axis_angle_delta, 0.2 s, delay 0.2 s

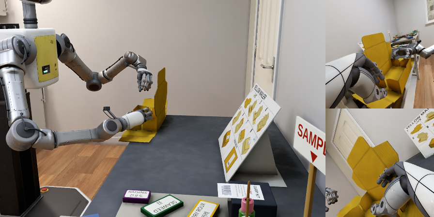R 592 -43 851, 0 99 -14, 96 3 27, 54, tips 13 16 134, 25 86 135, 7 86 135, -12 86 131. L 542 277 906, -4 -52 -86, -66 66 -37, 21, tips 15 -32 134, 25 -69 135, 6 -69 135, -12 -70 131. Base. Camera 891 -1530 1275, -12 96 -26, 99 12 -1

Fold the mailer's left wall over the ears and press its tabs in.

right position: 0.0 0.0 -0.3; rotation: 0.64 0.49 -0.59 0.1; gripper: 5.9; thumb: -0.1 -0.6 0.0; index: 0.0 0.0 0.0; middle: 0.0 0.0 0.0; ring: 0.0 0.0 0.1
left position: 1.6 4.7 -1.4; rotation: -0.26 -0.74 -0.62 17.3; gripper: 2.0; thumb: 0.0 -0.1 0.0; index: 0.0 0.0 0.0; middle: 0.0 0.0 0.0; ring: 0.0 0.0 0.0
base: 0.0 0.0 0.0
